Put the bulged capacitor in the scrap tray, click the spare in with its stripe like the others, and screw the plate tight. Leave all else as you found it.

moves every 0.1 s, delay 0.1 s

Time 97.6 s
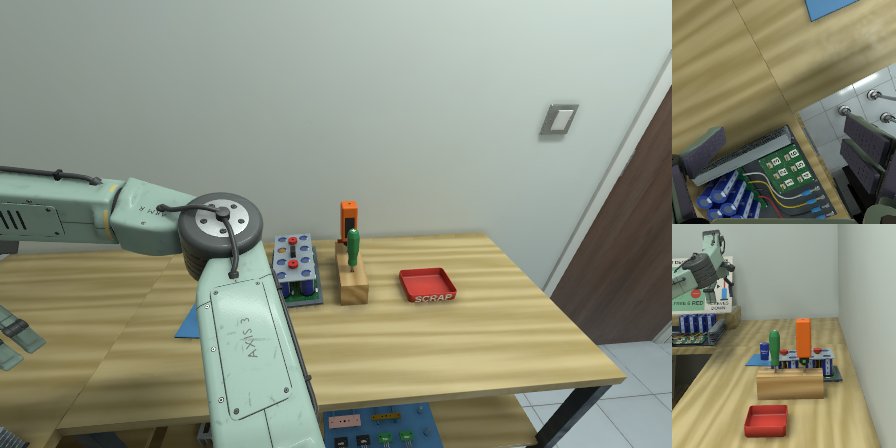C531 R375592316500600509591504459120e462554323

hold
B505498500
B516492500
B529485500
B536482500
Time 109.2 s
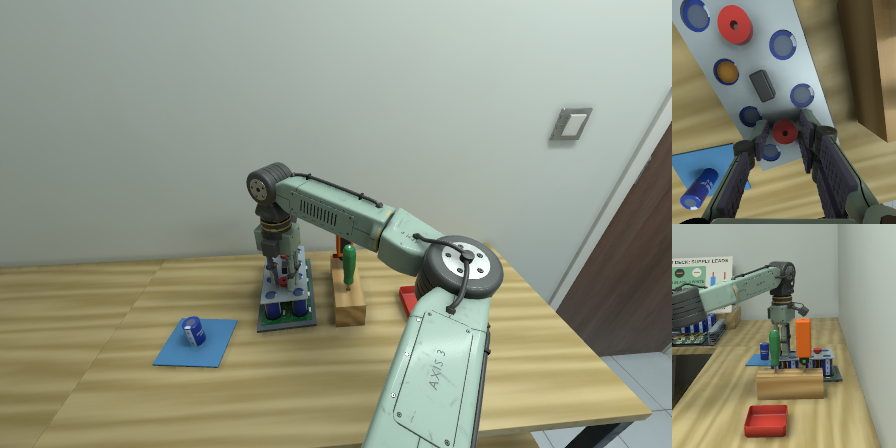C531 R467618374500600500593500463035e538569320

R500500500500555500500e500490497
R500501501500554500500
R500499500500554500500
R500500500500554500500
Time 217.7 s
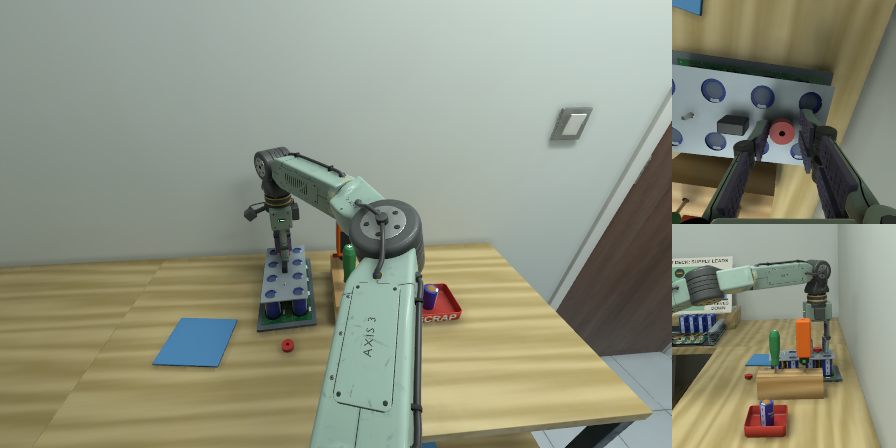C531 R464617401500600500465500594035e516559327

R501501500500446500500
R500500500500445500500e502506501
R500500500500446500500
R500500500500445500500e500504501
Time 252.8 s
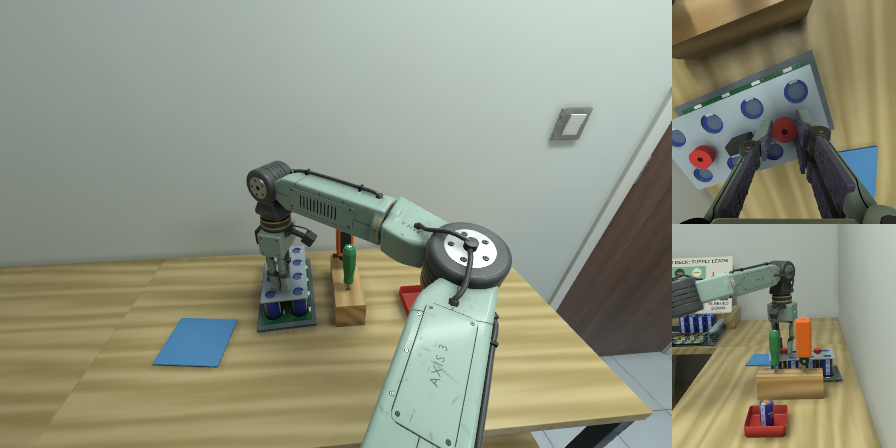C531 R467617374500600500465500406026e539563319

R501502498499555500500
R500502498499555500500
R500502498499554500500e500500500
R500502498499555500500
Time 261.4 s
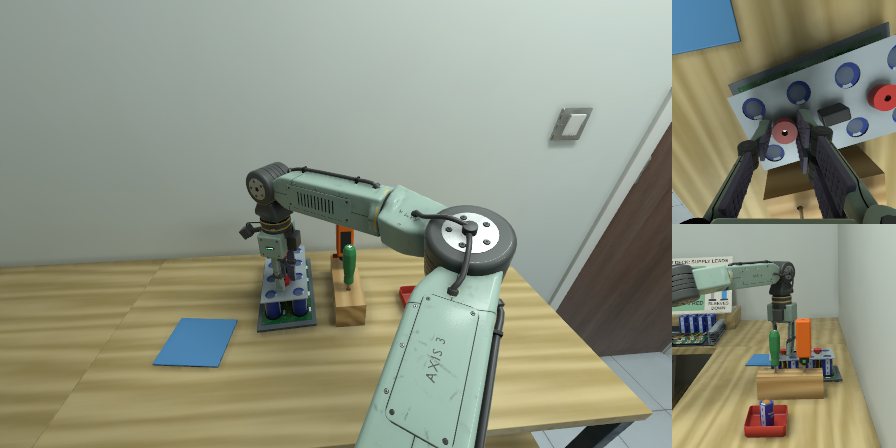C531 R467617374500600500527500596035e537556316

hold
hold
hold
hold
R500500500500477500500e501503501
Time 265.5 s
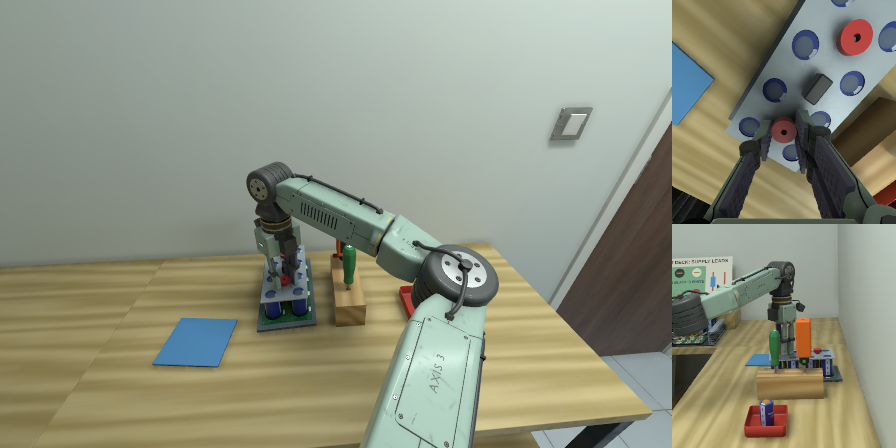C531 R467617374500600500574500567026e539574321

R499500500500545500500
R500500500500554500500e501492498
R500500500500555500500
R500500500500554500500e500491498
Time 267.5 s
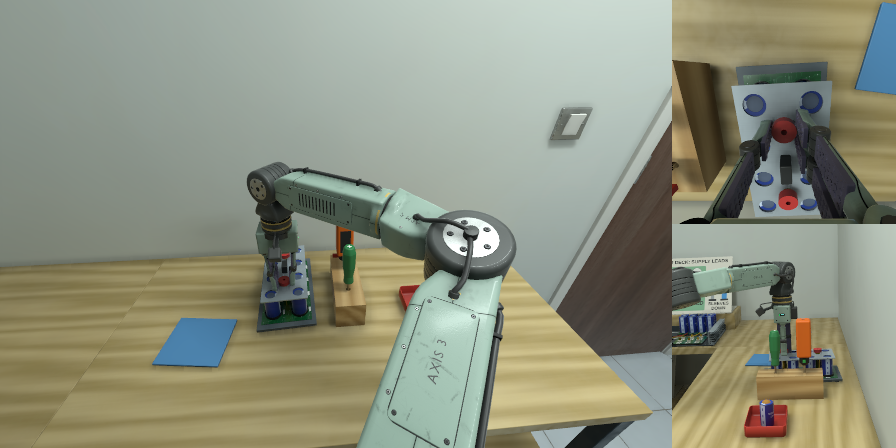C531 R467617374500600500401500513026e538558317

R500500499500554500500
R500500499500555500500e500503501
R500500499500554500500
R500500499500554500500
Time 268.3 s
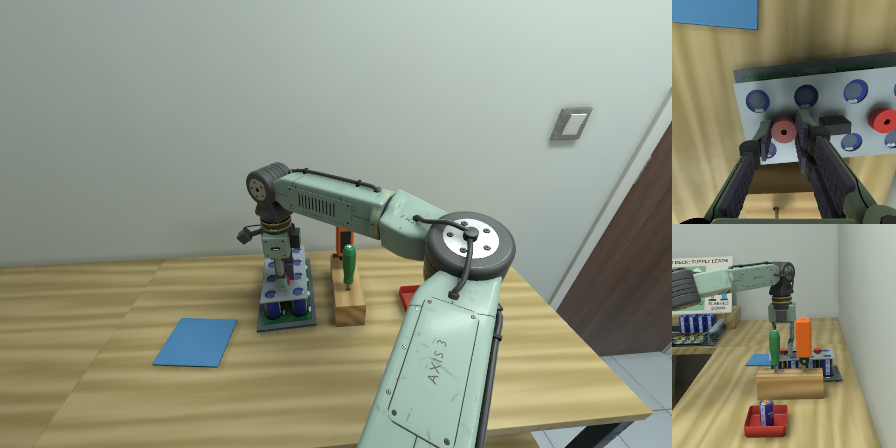C531 R467618374500600500507500600026e538558317

R499500499500514501500
R500500500
R501500501500501500500
hold
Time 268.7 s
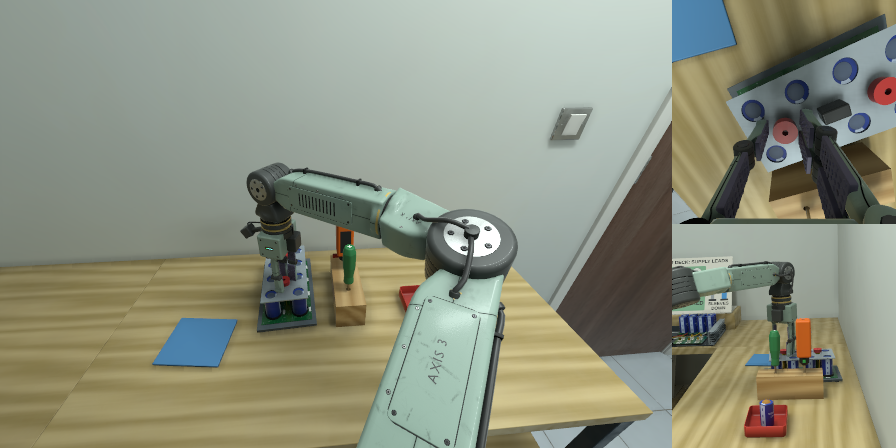C531 R467618374500600500529500596035e538557317

R500500500
hold
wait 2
R500500500500477500500e500503501
R500500500500454500500
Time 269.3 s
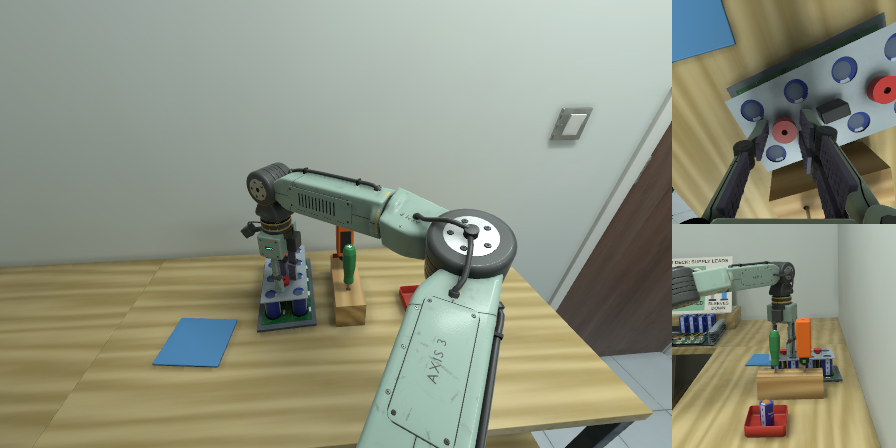C531 R467617374500600500516500599035e538558317

R500500500500446500500e502512504
R500500500500447500500
R500500500500446500500e501510503
R500500500500445500500
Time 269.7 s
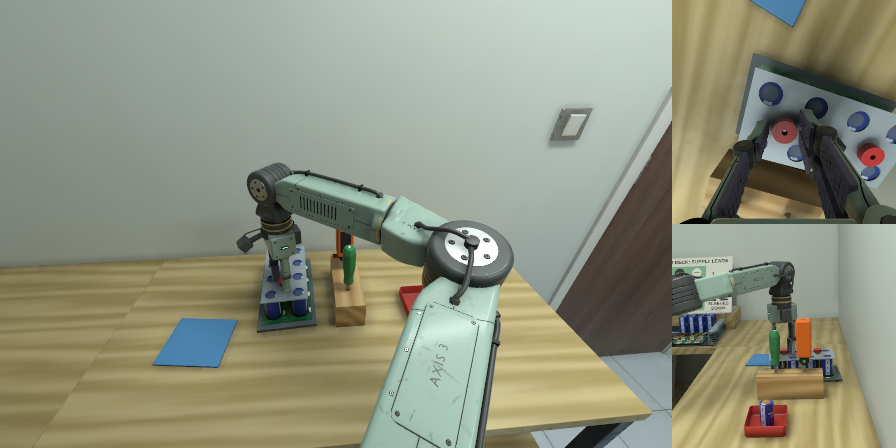C531 R467618374500600500439500580035e539563318

R500500500500446499500e500510503
R500500500500445499500
R499500500500446500500e499508503
R500500500500446500500
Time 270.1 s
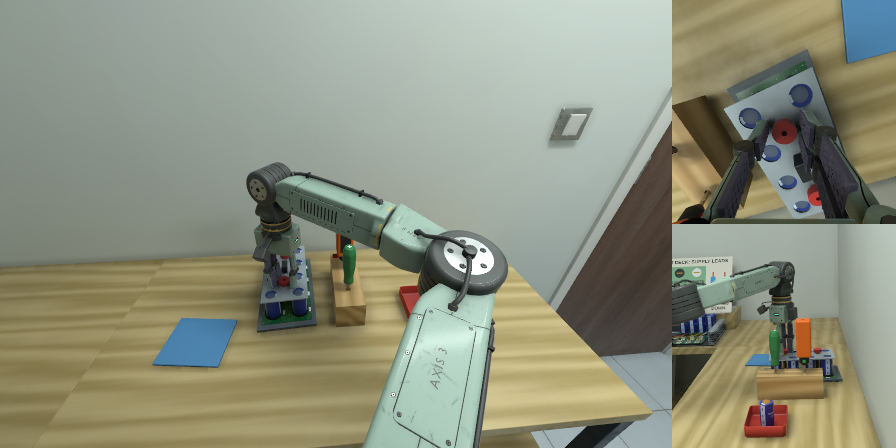C531 R467617374500600500401500511035e539568320

R500500500500445500500e500508502
R500500500500446500500
R500500500500445500500e500509502
R500501500500445500500
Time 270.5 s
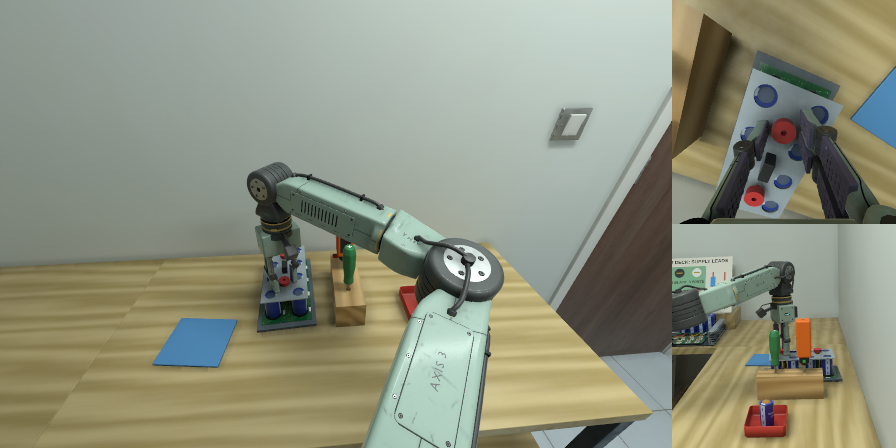C531 R467617374500600500418500442035e539571320

R500500500500446500500e500505501
R500501500500445500500
R500500500500447499500e498505502
R500500500500447500500e499502501
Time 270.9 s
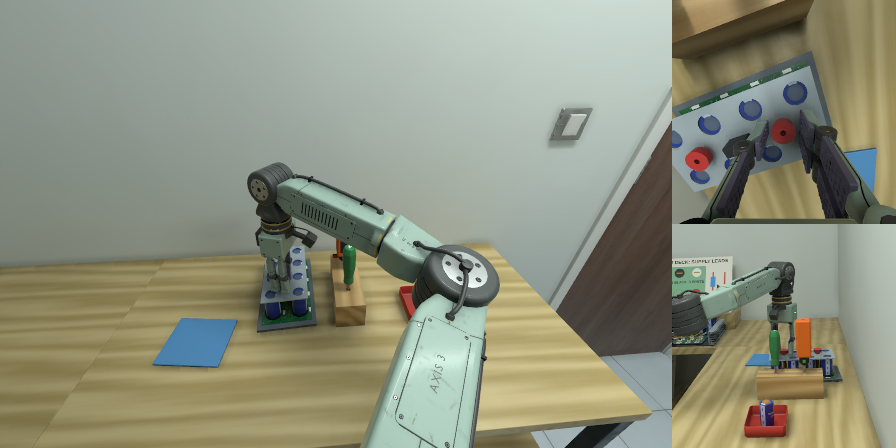C531 R467618374500600500497500400035e539574321

R500500500500446500500e502491497
R500500500500445500500e501492498
R500499500500446500500
R500500501500446500500e500507501
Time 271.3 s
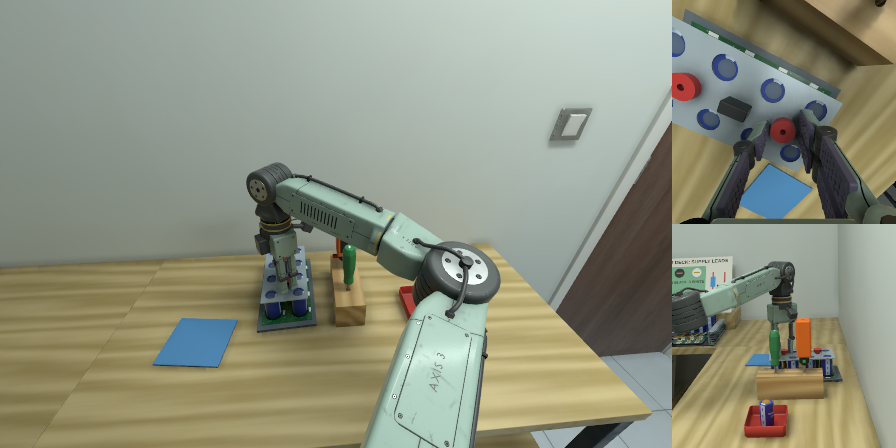C531 R467618374500600500562500422035e539572321

R500501500500445500500
R500500500500445500500e500495499
R500500500500446500500e502490497
R500499500500446500500e502496498
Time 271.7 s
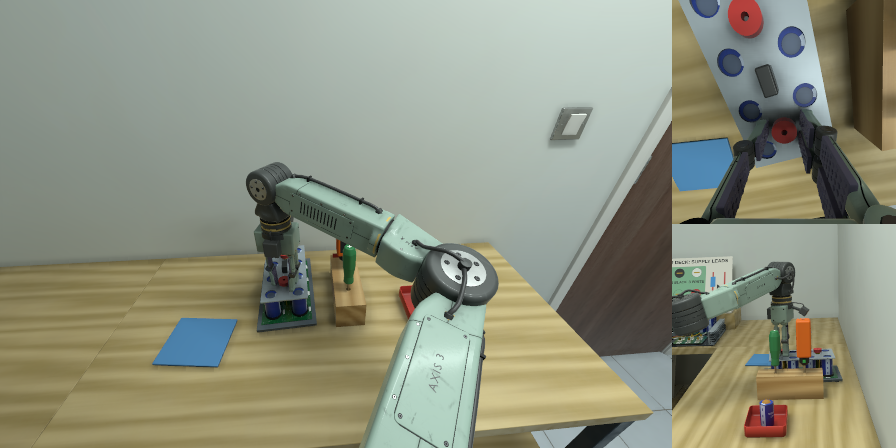C531 R467617374500600500600500503035e539572321

R500500500500446500500
R500500500500450500482e500506501
R500500500500467500500
R500500500500485500500
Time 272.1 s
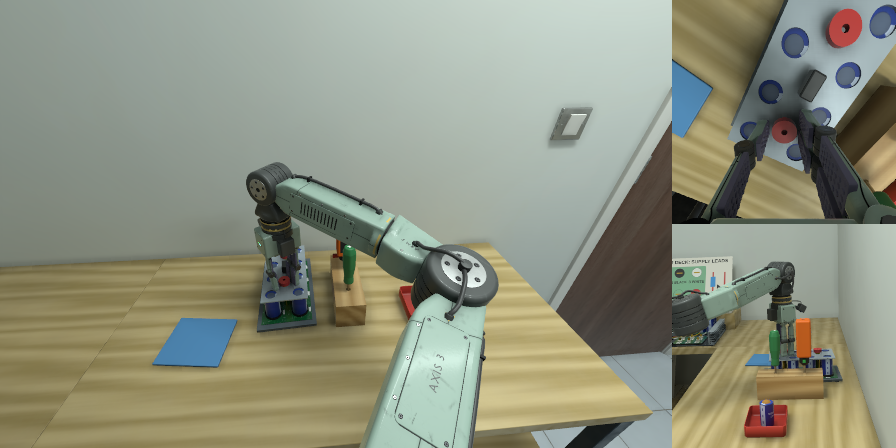C531 R467617374500600500576500565028e539574321

hold
hold
hold
hold
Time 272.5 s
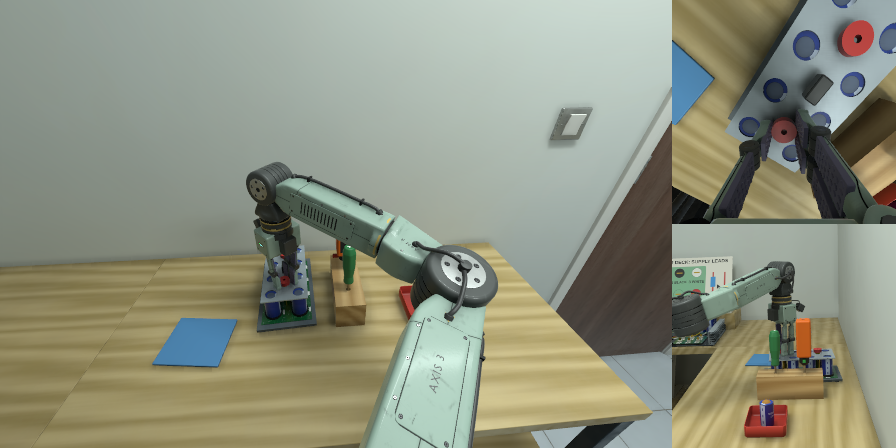C531 R467617374500600500573500568026e539574321

R500500500500523500500
R500500500500546500500e500494499
R500500500500554501500
R500500500500555501500e501492498
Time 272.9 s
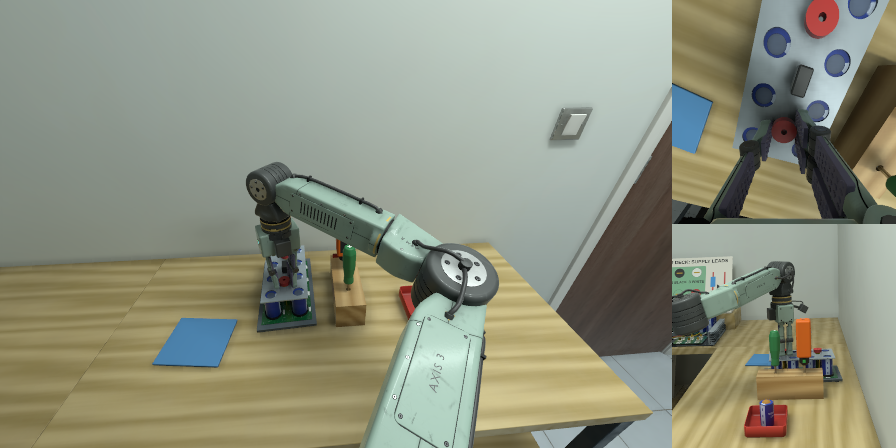C531 R467617374500600500595500531026e539574321

R500500500500555500500
R500500500500555500500e500491498
R500500500500555500500
R500500500500554500500e501490497
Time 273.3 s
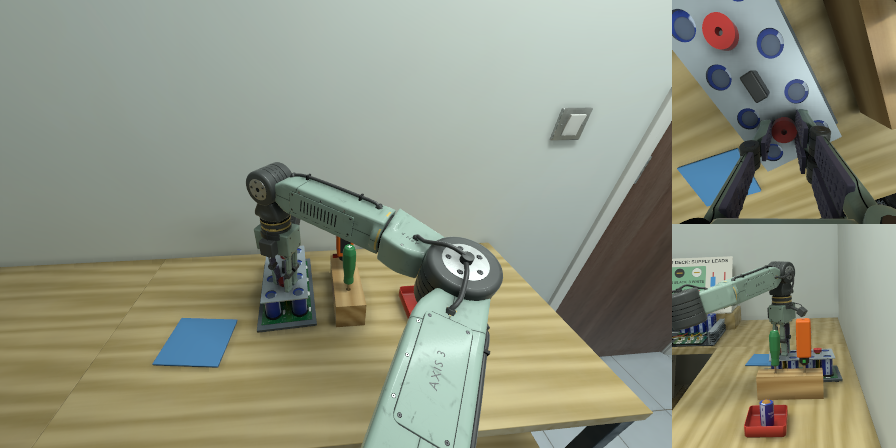C531 R467618374500600500588500452026e539570320

R500500500500555500500
R500500500500554500500e500490497
R500500499500555500500
R501500499500554500500e501489496
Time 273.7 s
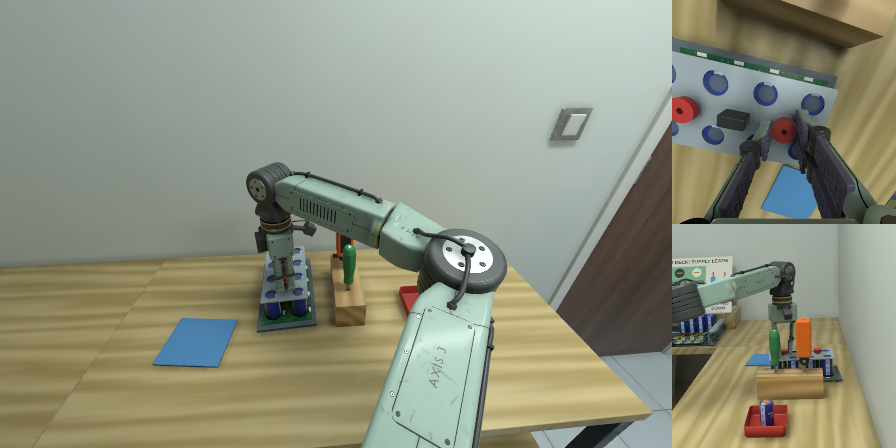C531 R467618374500600500525500403026e538566319

R501500499500555500500
R500500499500554500500e500488496
R500500499500553500500
R500500499500554500500e499486495
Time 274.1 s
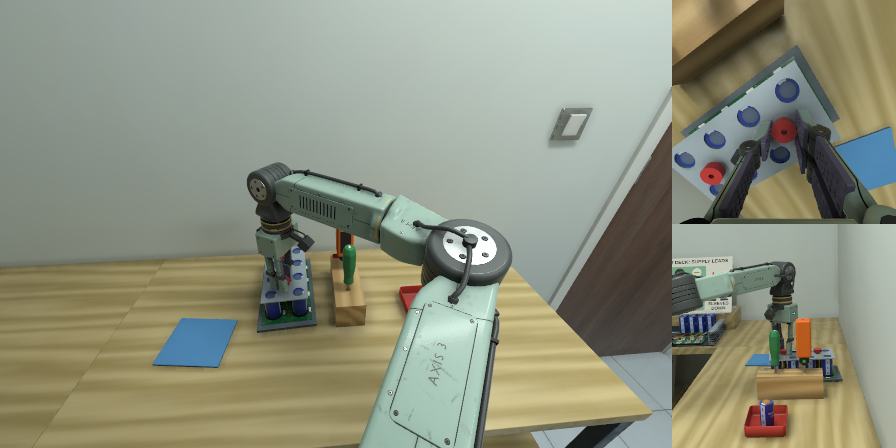C531 R467618374500600500445500416026e538562318

R500500499500554500500e500495498
R500500499500554500500e501502500
R500500499500553500500
R500500499500554500500e500500500
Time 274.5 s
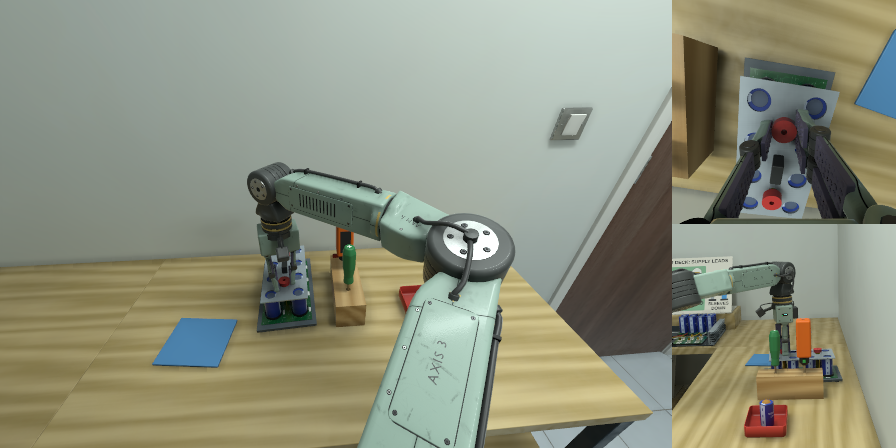C531 R467618374500600500402500482026e538559317

R500500499500555500500e501503501
R500500499500554500500
R500500499500554500500e499499500
R500500499500554500500e500503501
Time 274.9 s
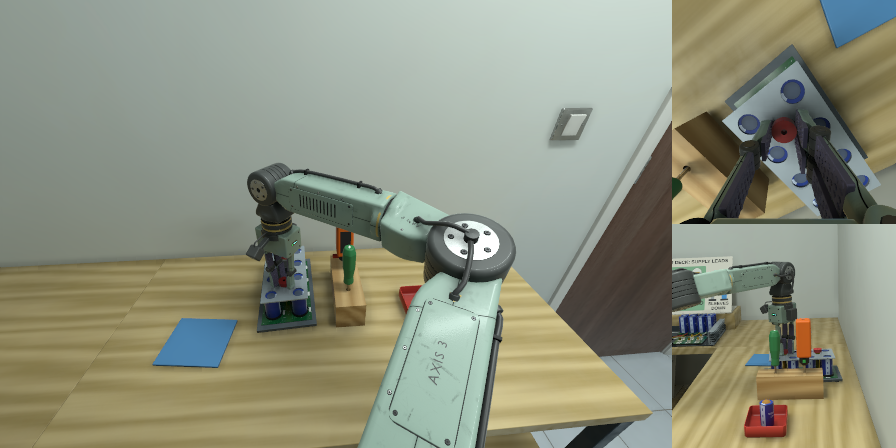C531 R467618374500600500426500567026e538559317

R500500499500554500500
R499500499500554500500e497490498
R499500499500554500500
R499500499500550500510e496486496
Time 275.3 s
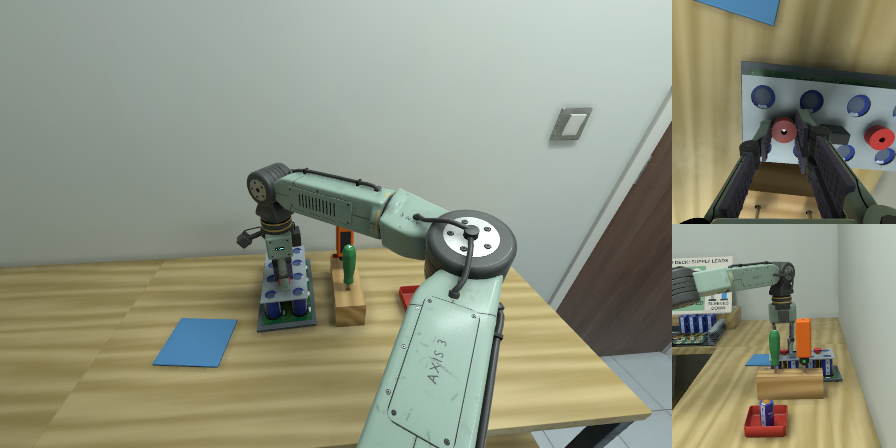C531 R467618374500600500498500600026e537556317

R500500499500533500509
R500500500500514500500
R500500501500504500500
hold
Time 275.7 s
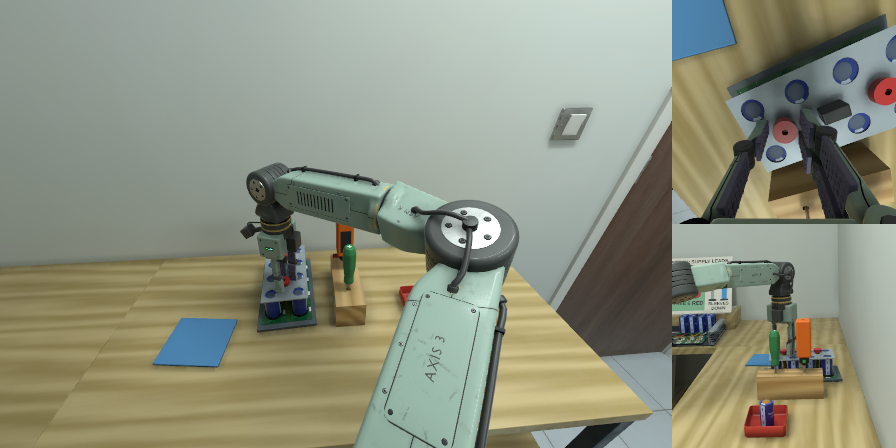C531 R467618374500600500529500596035e537554316

R500500500
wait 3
R500500500500478500500
R500500500500457500500e503511503
R500500500500449500500
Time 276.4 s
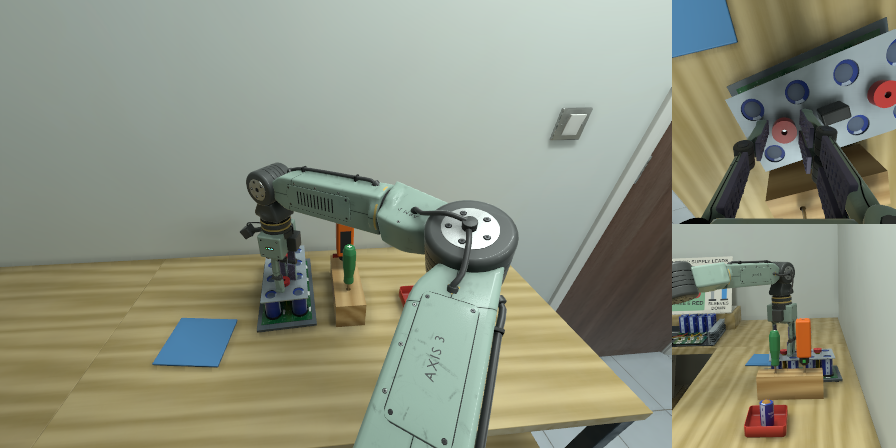C531 R467618374500600500517500599035e537555316

R500500500500448500500e502512504
R500500500499448500500
R500500500500448500500e502511503
R500501500500448500500
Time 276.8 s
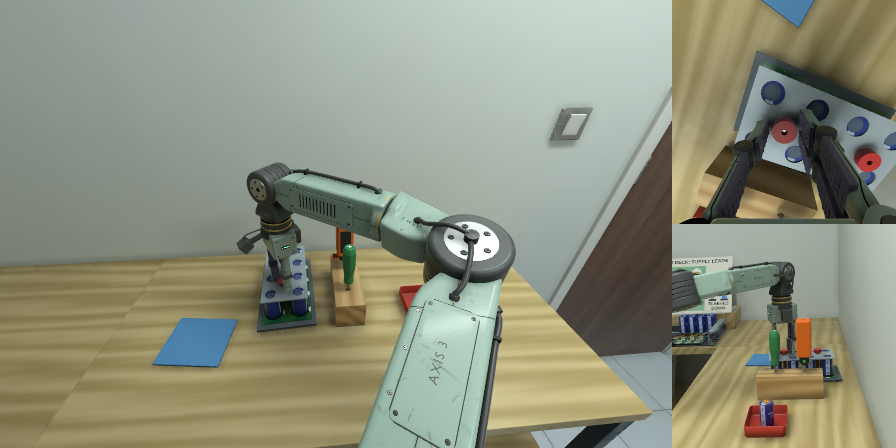C531 R467618374500600500443500582035e538560318

R500500500500449499500e500509503
R499500500500448500500
R500500500500448500500e501509502
R500501500500448500500
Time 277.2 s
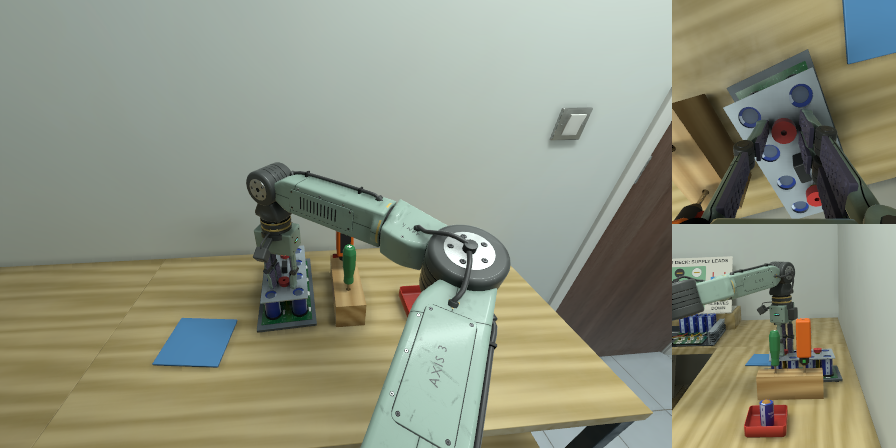C531 R467618374500600500402500519035e539565319

R500500500500448500500e500508502
R500500500500449500500
R500500500500449500500e500507502
R500500500500449500500
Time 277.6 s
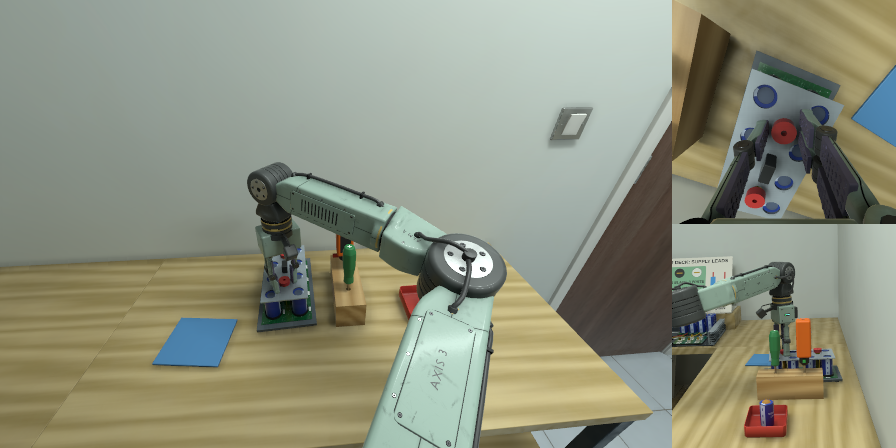C531 R467617374500600500417500444035e539569320

R500500500500448500500e499506502
R500500500500448500500
R500500500501448500500e499506502
R500501500501448500500
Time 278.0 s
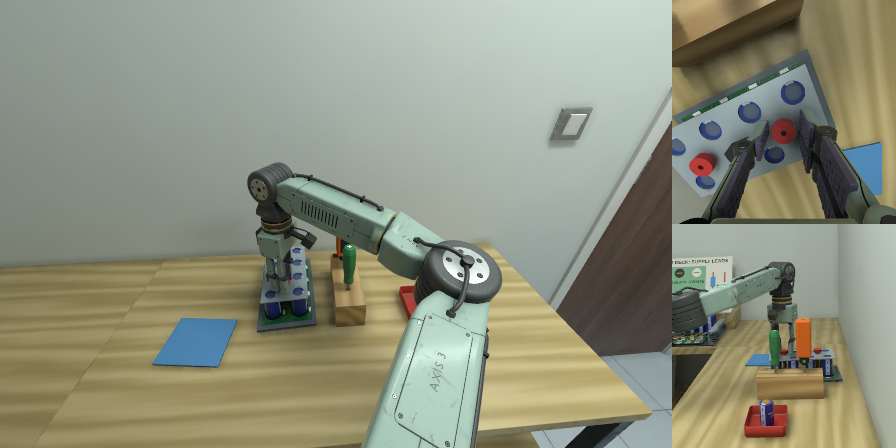C531 R467618374500600500479499402035e539572321

R500500500500449500500e500506501
R499500500500448500500
R500500500500449500500e499491499
R500500500500448499500e501488497
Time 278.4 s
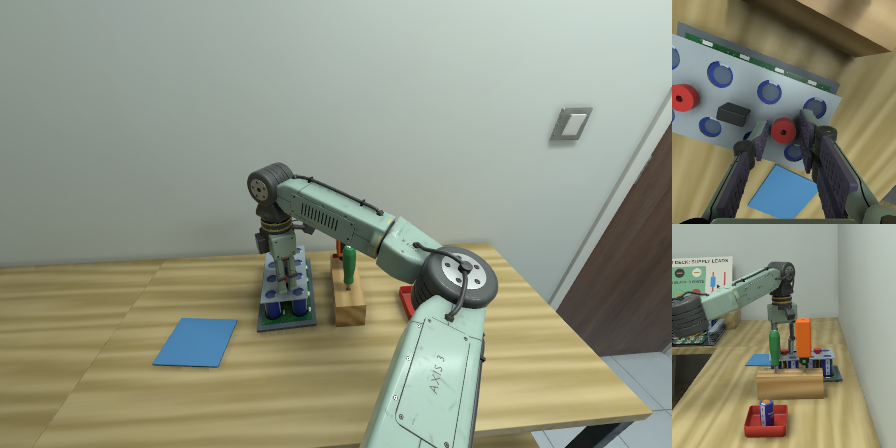C531 R467618374499600500554500416035e539575321

R501499500500449500500
R500501500500449500500e500505501
R500501500500451500482
R500499500500469500500
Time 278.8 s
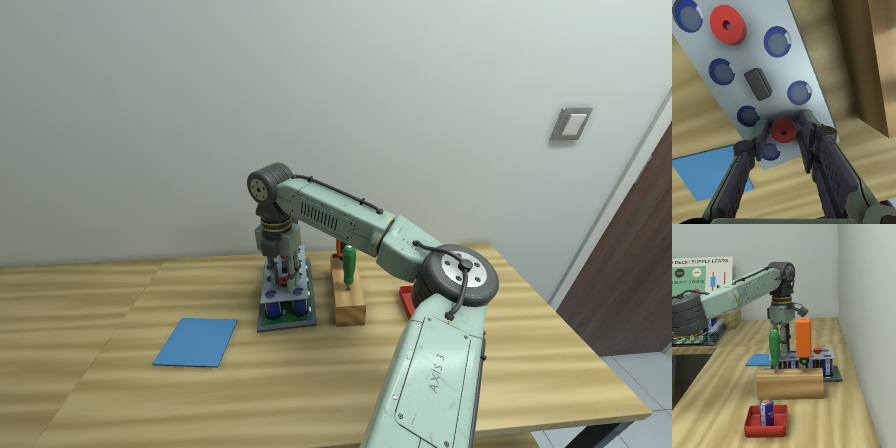C531 R467618374500600500599500487035e539574321

R500500500500488500500
R500500500500497500500
R500500500500499500500
hold
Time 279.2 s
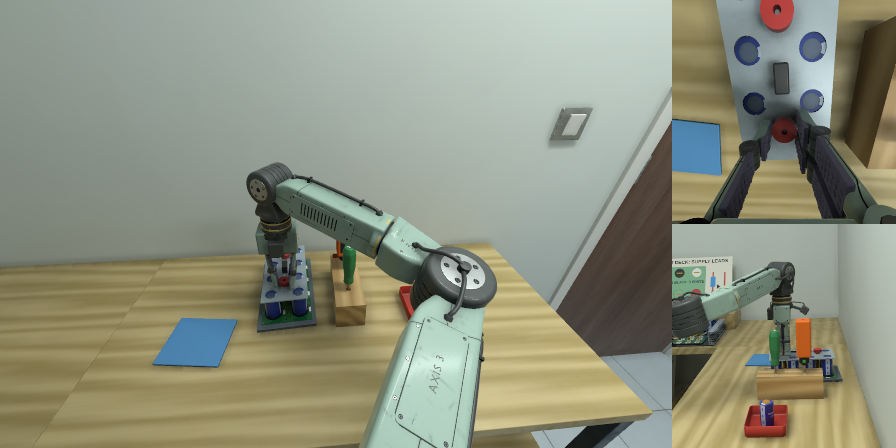C531 R467618374500600500600500507026e539575321

hold
R500500500500522500500e500494499
R500500500500543500500
R501500500500550500500e500494499
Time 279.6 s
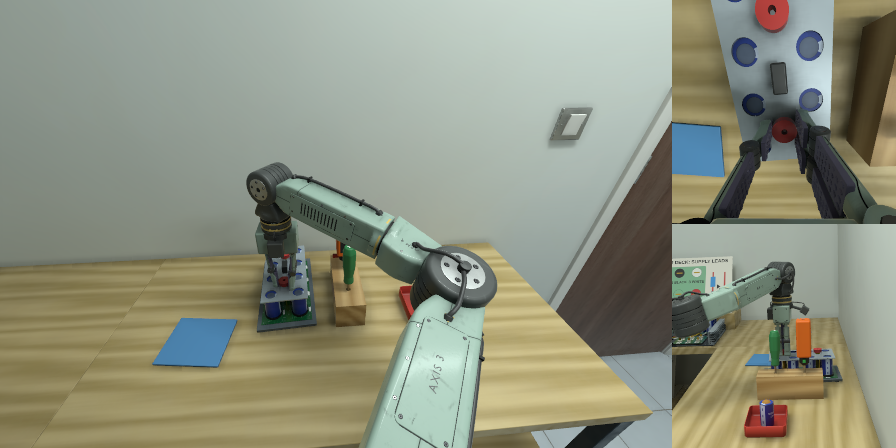C531 R467618374500600500600500494026e539574321

R501500500500551500500
R501500500500551500500e501492498
R501500500500551500500
R501500499500552500500e500491498
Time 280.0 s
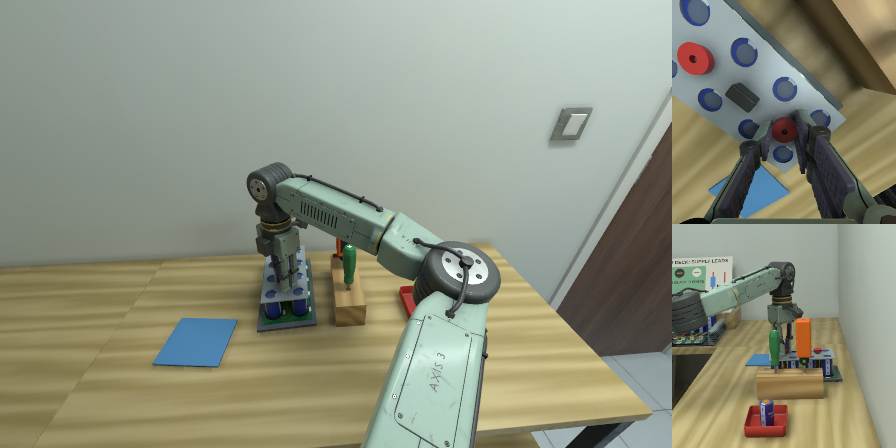C531 R467618374500600500569500427026e539572321

R501500499500551500500
R501500499500551500500e501491497
R501500499500552500500
R501500499500551500500e500489497
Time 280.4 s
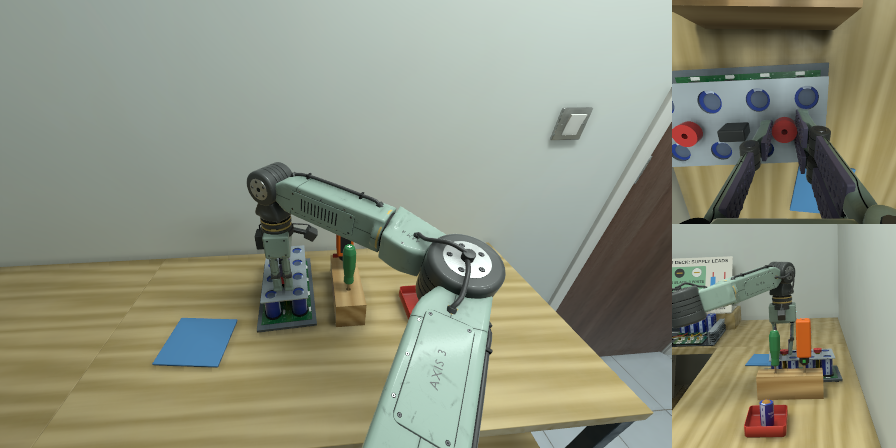C531 R467618374500600500488500401026e539567320

R501500499500551500500
R500500499500552500500e500490497
R500500498500551500500
R500500498500551500500e499489497
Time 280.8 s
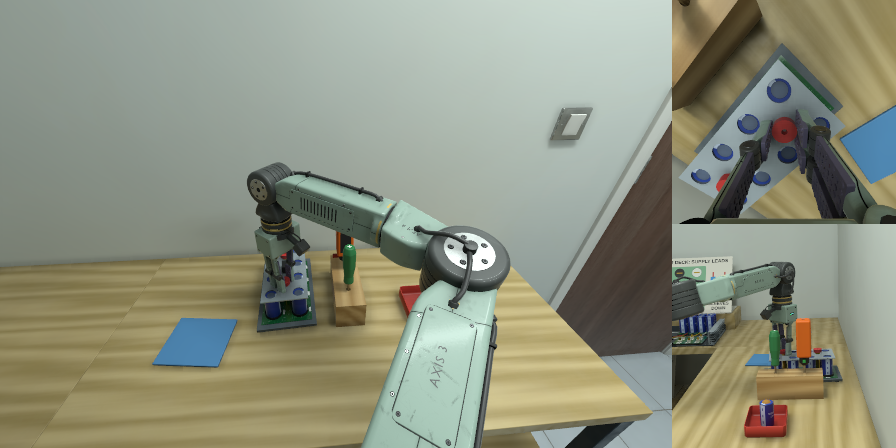C531 R467618374500600500428500430026e539564319

R500500498500552500500
R500500499500551500500e497487497
R500500499499551500500
R500500499499552500500e499501501
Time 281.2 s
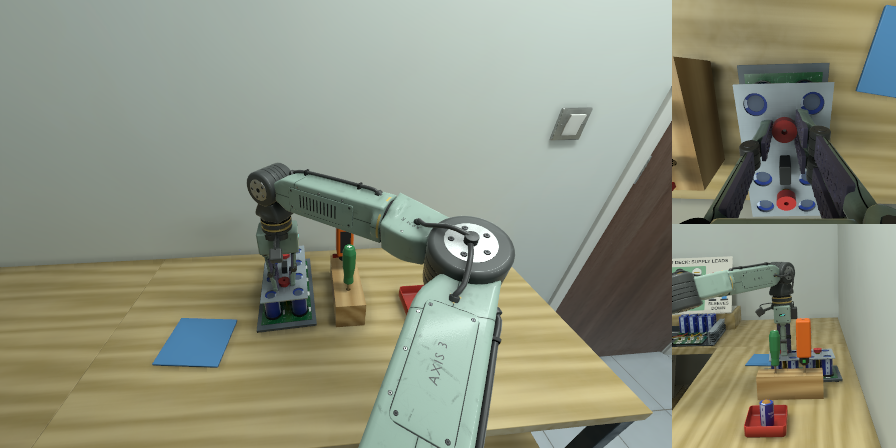C531 R467618374500600501400500499026e538559317

R499500499500553500500
R499500500500553500500
R500500500500553500500e501501500
R501500500500554500500
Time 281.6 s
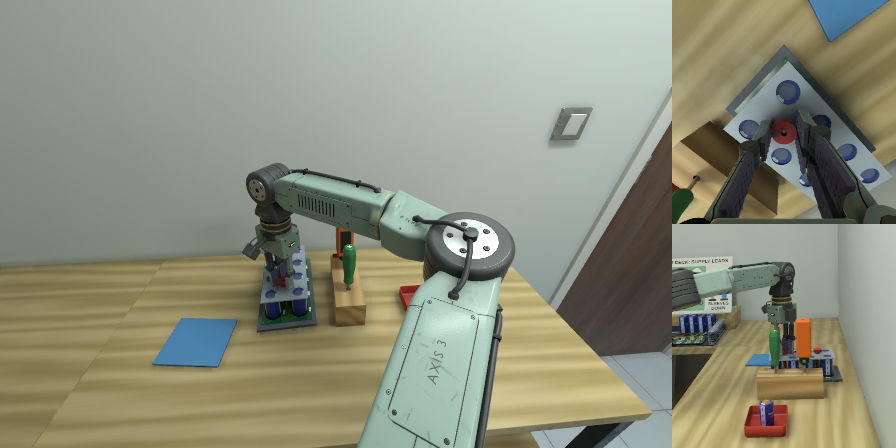C531 R467618374500600500427500568026e538558317

R501500500500554500500
R500500500500554500500
R500500500500549500500e496488497
R500500499500531500500
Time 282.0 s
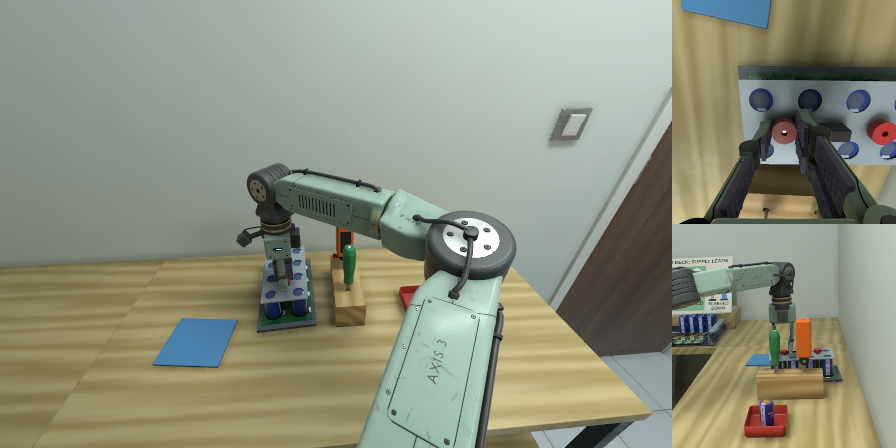C531 R467618374500600500496500600027e538558317

R500500499500512500500
R500500500
R500500500
R500500500500501500514
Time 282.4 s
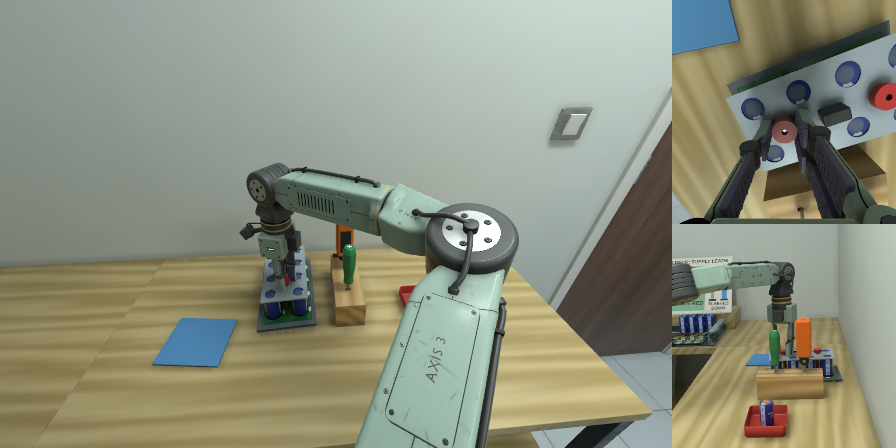C531 R467618374500600500523500597026e537555316

hold
hold
hold
hold
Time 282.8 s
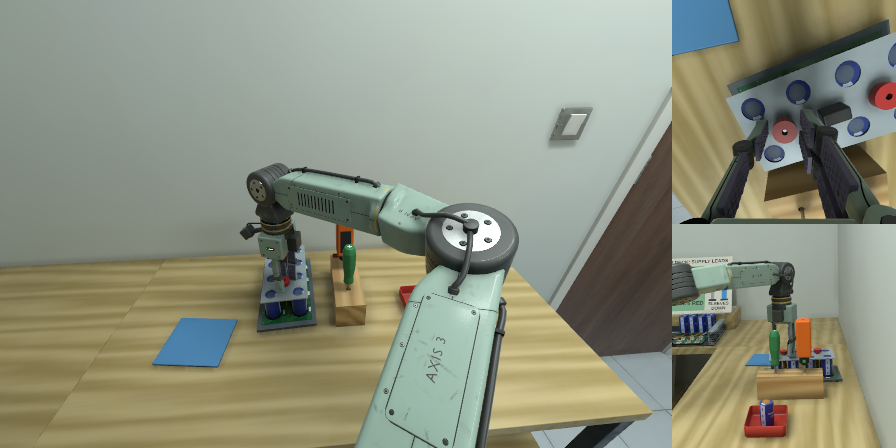C531 R467618374500600500524500597040e537555316

R500499500
R500497500
R500489500
R500480500501499500540
